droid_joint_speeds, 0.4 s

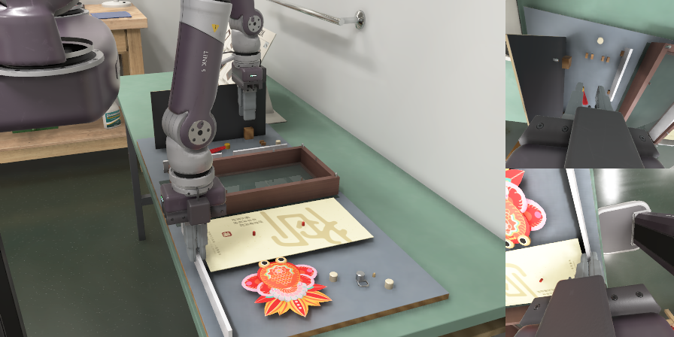R joints -14 27 87 78 0 -12 104, 236 -145 41, 0 0 -100, -100 0 0, 5. L joints 15 64 9 88 0 19 -15, 476 300 109, 1 0 -100, 0 -100 0, 26. Torso joints 828. Base. Camera 100 -819 524, 30 85 -44, 94 -33 0

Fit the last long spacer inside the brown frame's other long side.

[0.00, -0.01, -0.08, 0.12, 0.00, -0.03, 0.00, 1.00, 0.00, -0.01, 0.05, -0.04, 0.00, 0.00, 0.00, 0.72, 0.005, 0.000, 0.000, 0.000]
